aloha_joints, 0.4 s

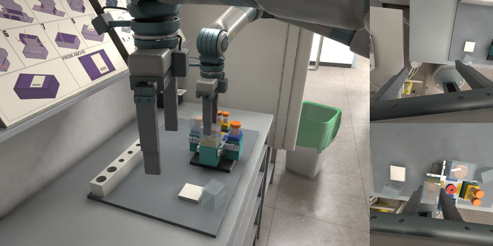R joints 109 36 -113 107 -79 74 -99, 583 -175 1067, 1 0 -100, -24 -97 0, 43. L joints 122 33 -112 90 -64 87 -129, 634 205 1231, 0 0 -100, 0 -100 0, 128. Torso joints 788. Base. Camera 523 620 1484, 15 -88 -45, -99 -16 -2
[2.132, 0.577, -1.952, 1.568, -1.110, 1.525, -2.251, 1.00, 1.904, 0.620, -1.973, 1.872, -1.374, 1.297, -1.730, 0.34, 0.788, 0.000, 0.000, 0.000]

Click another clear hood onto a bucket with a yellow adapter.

[2.125, 0.569, -1.953, 1.549, -1.109, 1.528, -2.262, 1.00, 1.863, 0.616, -1.986, 1.860, -1.407, 1.269, -1.732, 0.26, 0.787, 0.000, 0.000, 0.000]
